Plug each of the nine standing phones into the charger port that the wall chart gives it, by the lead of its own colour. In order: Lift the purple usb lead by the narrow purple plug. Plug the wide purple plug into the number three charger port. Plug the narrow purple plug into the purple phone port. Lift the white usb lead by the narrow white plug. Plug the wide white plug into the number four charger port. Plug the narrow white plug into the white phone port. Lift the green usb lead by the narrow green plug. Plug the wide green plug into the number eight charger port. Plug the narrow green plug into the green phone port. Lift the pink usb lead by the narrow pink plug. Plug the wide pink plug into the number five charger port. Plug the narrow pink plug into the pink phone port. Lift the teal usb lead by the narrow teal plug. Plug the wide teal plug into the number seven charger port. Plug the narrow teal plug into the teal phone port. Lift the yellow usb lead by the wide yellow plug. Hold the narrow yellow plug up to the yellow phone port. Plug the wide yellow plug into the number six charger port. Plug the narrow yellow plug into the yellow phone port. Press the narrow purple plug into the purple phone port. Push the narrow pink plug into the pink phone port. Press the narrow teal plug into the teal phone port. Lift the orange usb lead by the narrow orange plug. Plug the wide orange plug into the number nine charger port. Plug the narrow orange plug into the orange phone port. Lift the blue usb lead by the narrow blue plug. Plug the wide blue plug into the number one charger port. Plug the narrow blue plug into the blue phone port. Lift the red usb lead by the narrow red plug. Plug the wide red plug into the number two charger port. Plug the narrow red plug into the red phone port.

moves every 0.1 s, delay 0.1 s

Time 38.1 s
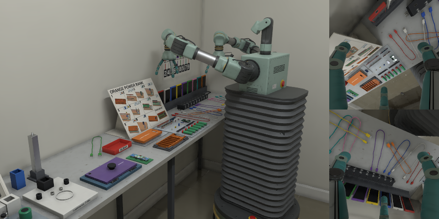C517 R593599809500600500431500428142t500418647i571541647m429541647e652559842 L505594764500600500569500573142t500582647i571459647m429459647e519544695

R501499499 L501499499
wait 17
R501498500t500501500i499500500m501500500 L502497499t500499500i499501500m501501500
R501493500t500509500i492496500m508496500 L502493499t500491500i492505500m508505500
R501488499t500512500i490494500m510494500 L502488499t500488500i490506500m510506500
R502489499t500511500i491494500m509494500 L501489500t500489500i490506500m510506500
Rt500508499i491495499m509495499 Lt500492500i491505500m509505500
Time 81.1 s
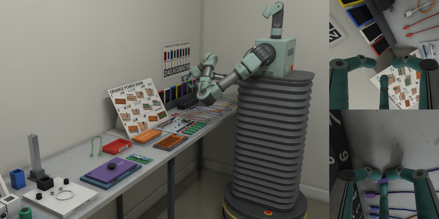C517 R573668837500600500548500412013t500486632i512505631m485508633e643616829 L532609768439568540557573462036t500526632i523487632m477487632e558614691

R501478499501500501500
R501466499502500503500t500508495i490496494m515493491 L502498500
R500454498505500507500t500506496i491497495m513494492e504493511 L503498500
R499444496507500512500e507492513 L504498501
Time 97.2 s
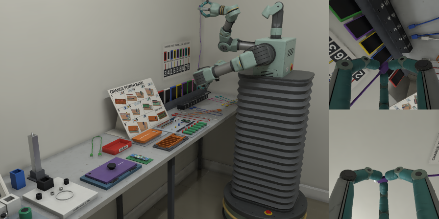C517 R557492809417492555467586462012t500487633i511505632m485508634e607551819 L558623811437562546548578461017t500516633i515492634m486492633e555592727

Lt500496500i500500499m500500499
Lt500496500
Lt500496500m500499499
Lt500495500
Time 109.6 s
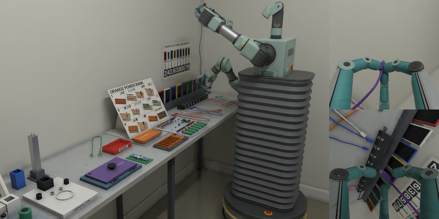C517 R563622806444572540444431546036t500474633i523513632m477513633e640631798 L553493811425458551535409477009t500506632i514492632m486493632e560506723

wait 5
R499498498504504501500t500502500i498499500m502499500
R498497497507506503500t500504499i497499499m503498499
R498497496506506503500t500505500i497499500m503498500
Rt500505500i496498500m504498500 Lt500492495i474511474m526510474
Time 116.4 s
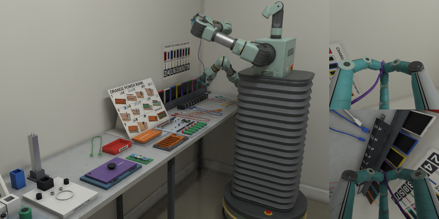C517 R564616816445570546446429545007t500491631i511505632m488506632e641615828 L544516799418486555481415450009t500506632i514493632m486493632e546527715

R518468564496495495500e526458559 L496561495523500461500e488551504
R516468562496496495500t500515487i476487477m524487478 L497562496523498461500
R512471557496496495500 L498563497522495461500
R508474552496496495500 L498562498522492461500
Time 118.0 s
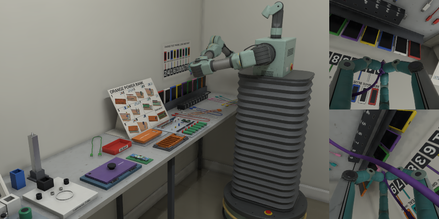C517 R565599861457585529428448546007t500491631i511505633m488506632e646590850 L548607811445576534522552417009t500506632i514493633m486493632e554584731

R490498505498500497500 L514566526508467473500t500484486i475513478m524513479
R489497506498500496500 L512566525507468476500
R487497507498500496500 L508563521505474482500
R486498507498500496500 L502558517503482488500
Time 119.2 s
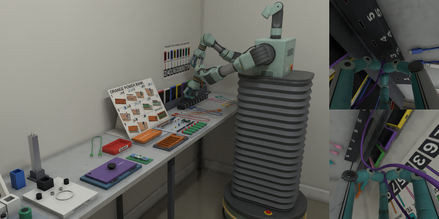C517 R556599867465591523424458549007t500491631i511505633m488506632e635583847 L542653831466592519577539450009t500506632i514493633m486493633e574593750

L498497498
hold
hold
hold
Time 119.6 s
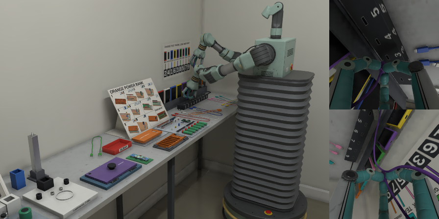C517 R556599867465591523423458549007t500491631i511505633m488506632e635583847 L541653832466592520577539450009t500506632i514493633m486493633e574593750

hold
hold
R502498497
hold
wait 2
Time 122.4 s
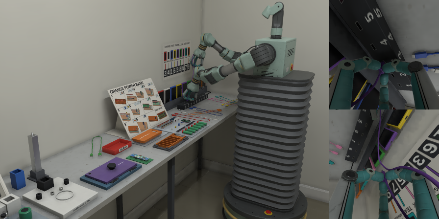C517 R556598866465591523424458549007t500491631i511505633m488506632e635583847 L543657831467592520577539450009t500505632i514492633m486492633e576595750

hold
hold
hold
hold
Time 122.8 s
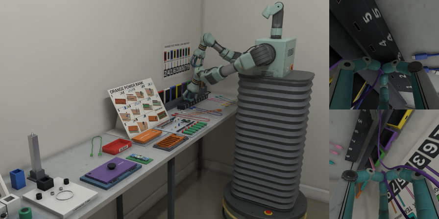C517 R556599866465591523423458549007t500491631i511505633m488506632e635583847 L543658831467592520577539450009t500505631i514491633m486491633e576595750

hold
L503502497
L502497498
L502496498
hold
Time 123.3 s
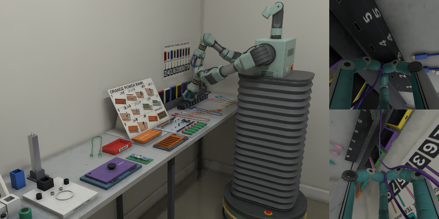C517 R556599867465591523423458549007t500491631i511505633m488506632e636583847 L543657831468593520578538450009t500505632i514492633m486492633e576595751

hold
hold
hold
hold
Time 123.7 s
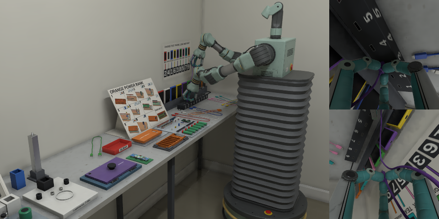C517 R556599867465591523423458549007t500491631i511505633m488506632e636583847 L543657831468593520578537449009t500505632i514492634m486492633e576595751

R501498498 Lt500491493i486508490m514508490
Lt500500499i499500500m501500500
Lt500502500i501499500m499499500
Lt500503500i503498500m497498500
Lt500505501i504498500m497498500
Lt500510500i505497499m496497499
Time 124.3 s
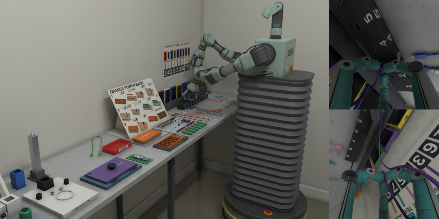C517 R556599867465591523423458549007t500491631i511505633m488506632e636583847 L543657831468593520578537449013t500507632i516491634m484491634e576595751

Lt500509500i501499499m497498499
Lt500507500i498501499m499500499
Lm502502500
Lm504502500
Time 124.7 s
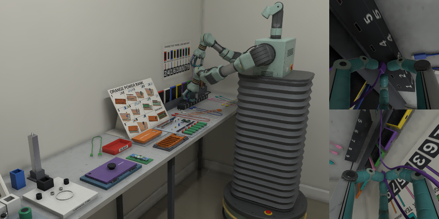C517 R556599867465591523423458549007t500491631i511505633m488506632e636583847 L543657831468593520578537449023t500517632i517490633m481489633e576595751

L501496497t500505501i502499500m499500500
L502492496
L508486493t500504500
L519479487m499499500e489504487
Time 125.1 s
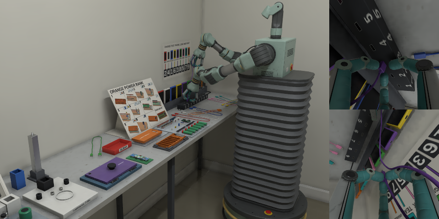C517 R556599867465591523423458549007t500491631i511505633m488506632e636583847 L543656831468593520578537449026t500521633i518489633m482490633e575595749

R500500496 L527472478t500502500i502499500m499499500
R498503493 L530467467501500502500
R494510488e492509490 L524465456502500504500t500501500
R488519481499500500500e489514485 L512465445504500507500
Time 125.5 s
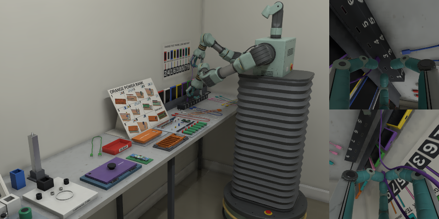C517 R555600866465591523424458549007t500491631i511505633m488506632e635584846 L552647823467592521577539450029t500523633i520488633m480489633e568600739

R484526476 L499466437506500509500
R483529474 L489468432507500511500
R486527478 L484470430508500512500
R489523483500500500500 L481471430508500512500
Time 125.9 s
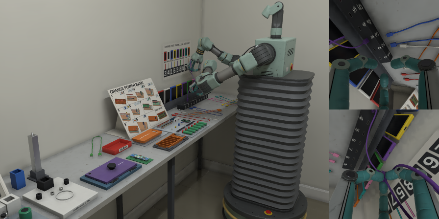C517 R550609858466591522423459550007t500491631i511505633m488506632e631590840 L551635802457586528572551453030t500523633i520488633m480489633e558605718

R491519490 L481473435508500512500
R492518496 L482476443507499511500e483495441
R489518503 L486482458505499508500
R482517510 L492489476
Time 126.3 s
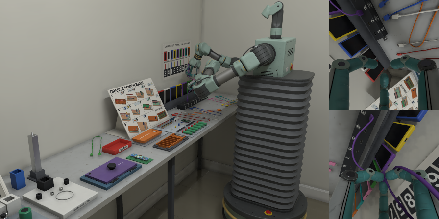C517 R546617856466591522423459550007t500491631i511505633m488506632e630592837 L544626781446576536564565459030t500523633i520488633m480489633e551604697

R478514514 L498495491500500502500
R480509514 L501498498
R486505510
R493501506 L502499499500500500500
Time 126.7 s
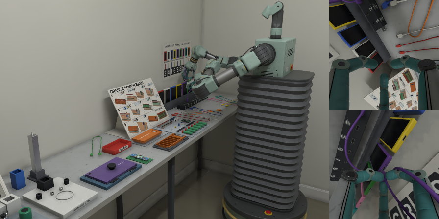C517 R539622860466591522423460550007t500491631i511505633m488506632e625588834 L542625777444574537562567459030t500523633i520488633m480489633e551604694

L502498499
hold
hold
R502498499
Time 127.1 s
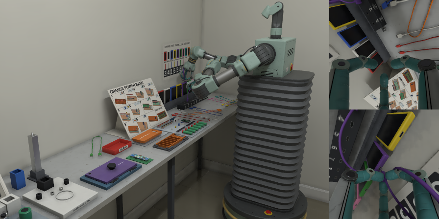C517 R537622861466591522423459550007t500491631i511505633m488506632e624587834 L542624777444574537562567459030t500523633i520488633m480489633e551604694

hold
hold
L501499501
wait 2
L501498500
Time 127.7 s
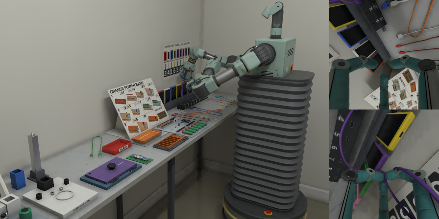C517 R537622861466591522423459550007t500491631i511505633m488506632e624587834 L542625778444574537562567459030t500523633i520488633m480489633e551604694

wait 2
R502501499499501500500
R502503499498502501500
R502505498
R502504499
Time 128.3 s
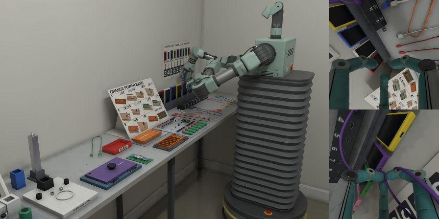C517 R537624861465591521425459552007t500491631i511505633m488506632e625588834 L542625778444574537562567459030t500523633i520488633m480489633e551604694

R502504499
R502503499
hold
hold
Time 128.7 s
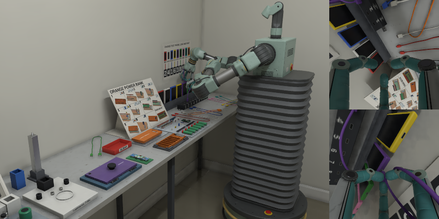C517 R537625861465591521425459552007t500491631i511505633m488506632e625589834 L542624777444574537562567459030t500523633i520488633m480489633e551604694

hold
R501504499
R501506499
R502506499
hold
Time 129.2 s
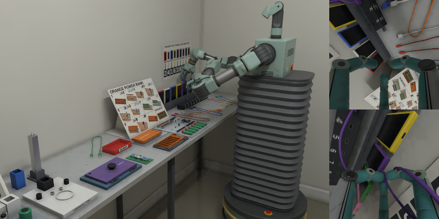C517 R537625861465591522425459552007t500491631i511506633m488506632e625589834 L542624777444574537562567459030t500523633i520488633m480489633e551604694

hold
hold
R502507499
R502508499
hold
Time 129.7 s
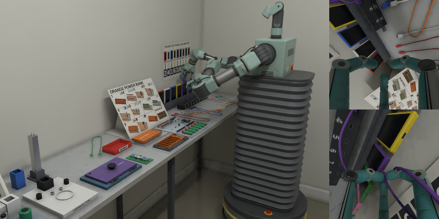C517 R537625861465591522425459552007t500491631i511506633m488506632e625589834 L542624777444574537562567459030t500523633i520488633m480489633e551604694

hold
R502510499
R502512499
hold
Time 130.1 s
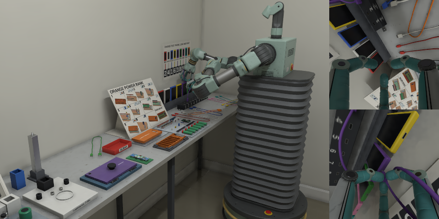C517 R537626861464591522425458552007t500491630i511506632m488506632e625589834 L542624777444574537562567459030t500523633i520488633m480489633e551604694

hold
R502508499
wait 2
R502502499
R502497499
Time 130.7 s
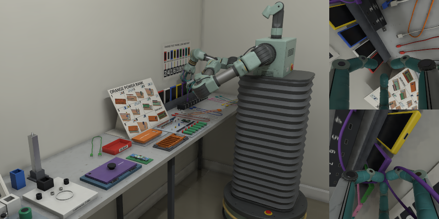C517 R537627861465591522425459551007t500491630i511506633m488506632e625590834 L542624777444574537562567459030t500523633i520488633m480489633e551604694

R502496499
hold
L502498499
hold
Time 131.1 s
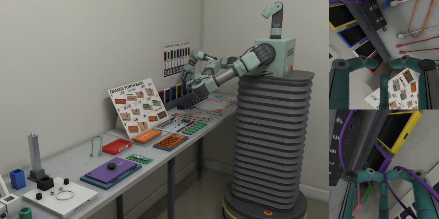C517 R537627861465591521425459552007t500491631i511505633m488506633e625590834 L542625778444574537562567459030t500523633i520488633m480489633e551604694

hold
Rt500515488i476487477
R501497499t500510492i482490484m519490484
Rt500500498i494497494m507497494
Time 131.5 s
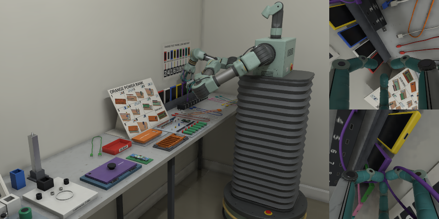C517 R537626861465591521425459552007t500491631i511505633m488506633e625590834 L542625778444574537562567459030t500523633i520488633m480489633e551604694

Rt500493501i503503499m498502499
Rt500491502i504504500m497504500
Rt500492502i504505501m496505501
Rt500496501i503504501m497504501
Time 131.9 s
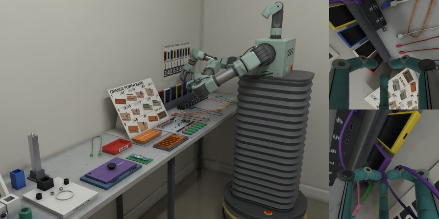C517 R537626861465591521425459552018t500483633i514508632m485508632e625589834 L542625777444574537562567459030t500523633i520488633m480489633e551604694

Ri501501500m499501500
R502498499t500498500i503501500m498501500
R502495499
R505489497i502501500
R513481492
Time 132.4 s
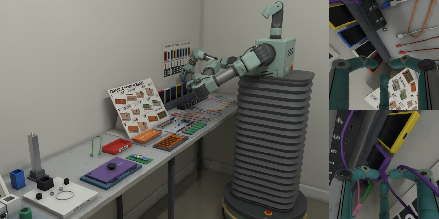C517 R537625861465591521425459552024t500480633i517510633m483510633e625589834 L542625777444574537562567459030t500523633i520488633m480489633e551604694

R523475485t500498500i501501500m499501500
R536474477501500501500
R545477471503500503500t500499500
R550483468506500508500i501501500m499500500
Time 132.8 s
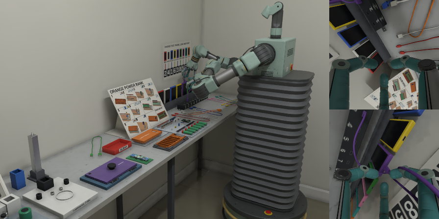C517 R545618856464591522425458551026t500478633i518510633m482511633e632595837 L542625778444574537562567459030t500523633i520488633m480489633e551604694

R550488467509500514500
R548491468512500517500
R544495471513500518500
R536498476512500516500
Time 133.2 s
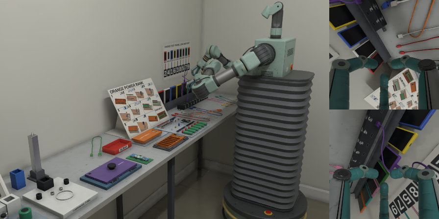C517 R562614845450581532433441545027t500479633i519511633m481511633e648608840 L542624777444574537562567459030t500523633i520488633m480489633e551604694

R522499484507499511500
Ri500499500
R503499498501500501500
hold
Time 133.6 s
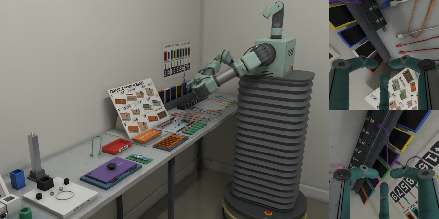C517 R569613840441571538441429539027t500479633i519511633m481511633e655613840 L542625777444574537562567459030t500523633i520488633m480489633e551604694

hold
R501498499 B500502500
B500510500
B500523501
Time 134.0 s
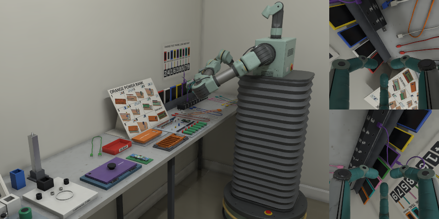C517 R569614840441571539441429540027t500479633i519510633m481511633e654613838 L542624777444574537562567459030t500523633i520488633m480489633e550604693

B500532501
B501531501
B501519501
hold
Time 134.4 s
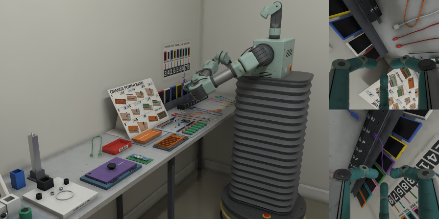C517 R560613828441571539441429539027t500479633i519510633m481511633e647613829 L534625765444574537562567460030t500523633i520488633m480489633e543604683

hold
hold
hold
hold
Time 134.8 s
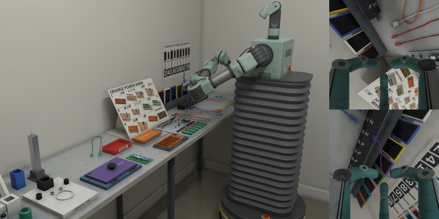C517 R562614831441571539441430540027t500479633i519510633m481511633e648613829 L536624768444574536562567459030t500523633i520488633m480489633e544604684

hold
hold
hold
hold
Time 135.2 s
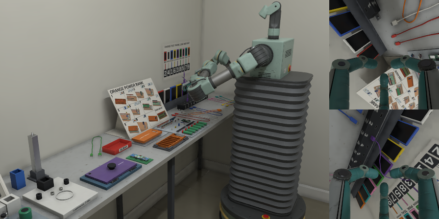C517 R561613829441571539441430539027t500479633i519510633m481511633e647613829 L534625766444574537562567460030t500523633i520488633m480489633e544604683

hold
hold
hold
R502498499t500495500i504503500m496502500 L501498501496506502500t500499499i499501499m501501499
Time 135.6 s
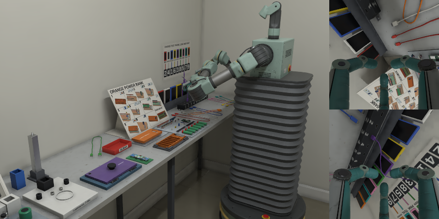C517 R561613830441571539441430539027t500479633i519510633m481511633e647613829 L535625767444574537562567460030t500523633i520488633m480489633e544604684

R503498500 L503498503491513504500t500496499i496503498m504502498
R505497501t500496500 L504499507485522507500t500498500i498501499m502501499
R506497501 L505499509480529509500t500497499i495503498m505503498
R507497501 L506499511478534510500t500501501i501499501m499499501
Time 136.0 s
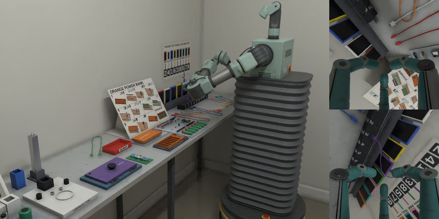C517 R562613830441571539441429539036t500474633i522513633m478513633e648613829 L536625768446576537550564442024t500520632i518490632m483490632e542600685

R507497501 L506499512477536510500
R507497501 L506500512478536511500
R507496501501500501500 L506500512478537511500
R507497502 L507501511478537511500
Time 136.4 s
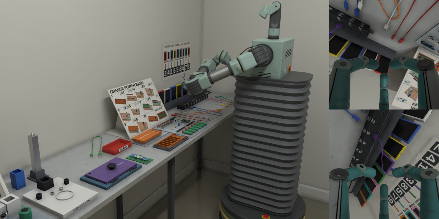C517 R564613831441571539441429539036t500474633i523513633m477513633e650613830 L537625773452579538510548413026t500521633i518489632m482489632e539594688

R508496502 L506501512479537511500
R508497502 L507502512480538510500
R508496501 L506503512480538510500
R508497501 L506503512481538510500
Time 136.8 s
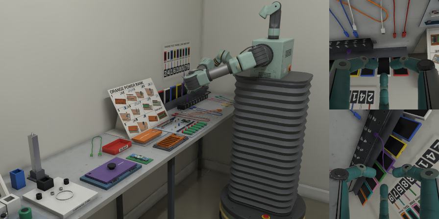C517 R566612831440570539442429539036t500474633i523513633m477513633e652613831 L540626777459583538464523410026t500521633i519489633m482489632e538589692

R509496502 L506504513481539510500
R509496502500500501500 L507505513482539510500
R510496502 L507506513483540510500
R510496502 L507507514483540509500e503499515
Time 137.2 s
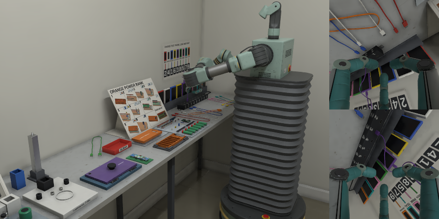C517 R569611832440570539442428539036t500474633i523513633m477513633e655613833 L542629782466587536425498434026t500521633i519489633m482489632e537586696

R511496503501500500500 L507507515484540508500
R512495503 L508510516484540507500
R513495503501500501500 L509512518485540506500
R517494505 L510519523484540502500
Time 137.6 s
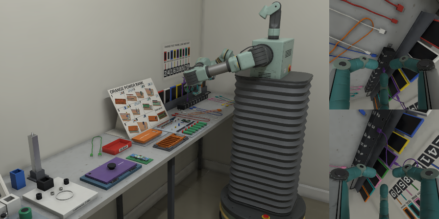C517 R573610834440569540442428538036t500474633i523513633m477513633e658613835 L544632787474591533404480479026t500521633i519489633m482489632e539586702

R520493506 L512526528484537498500
R516495504 L513538531484526494500
R509496502 L513547530484513491500
L511547523486504492500
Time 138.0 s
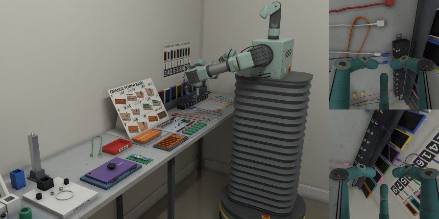C517 R579609836439569540443427538036t500474633i523513633m477513633e663611837 L549643797488597522404483521026t500521633i519489633m482489632e546588717

L507538515489500494500
L504522506
L502509501
hold
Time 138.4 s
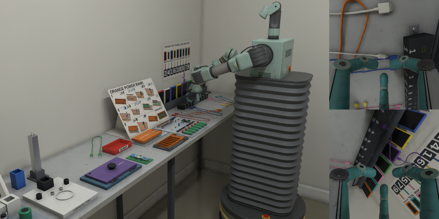C517 R579609836439569540443427538036t500474633i523513633m477513633e663611837 L551656802495599509403493523026t500521633i519489633m482489632e553591726

hold
hold
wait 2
R500499499
L500498498
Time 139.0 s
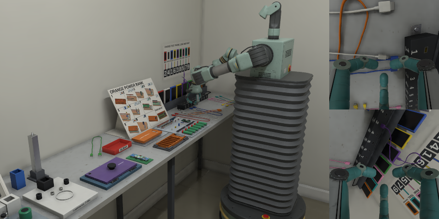C517 R579609836439569540443427538036t500474633i523513633m477513633e663611837 L551656803495599510403493523026t500521633i519489633m482489632e553591726

hold
hold
hold
L497509493494500498500
